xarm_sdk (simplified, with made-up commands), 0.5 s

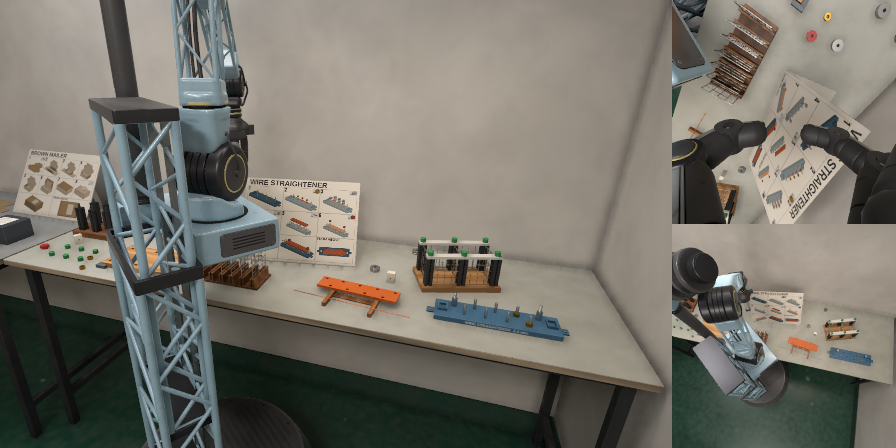R 257 317 323, 1 -1 -100, 40 92 0, 34, tips 0 -30 158, 30 124 157, 0 28 160, -30 124 157. Base. Camera -267 -939 653, 56 75 -36, 81 -59 2
arm.set_servo_cartesian([257.2, 317.3, 323.0, -179.7, 0.8, 156.4])
arm.set_gripper_position(190)
arm.move_thumb(0.0, -29.7, 157.6)
arm.move_index(30.3, 124.4, 156.9)
arm.move_middle(0.0, 27.6, 160.2)
arm.move_ring(-30.3, 124.3, 157.1)
base.move(0.0, 0.0, 0.0)

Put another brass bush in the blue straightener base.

arm.set_servo_cartesian([199.5, 416.5, 265.8, -180.2, -0.2, 159.9])
arm.set_gripper_position(191)
arm.move_thumb(0.0, -29.6, 157.7)
arm.move_index(30.3, 124.5, 156.8)
arm.move_middle(0.0, 27.1, 160.1)
arm.move_ring(-30.3, 124.3, 157.0)
base.move(0.2, 0.0, 0.0)
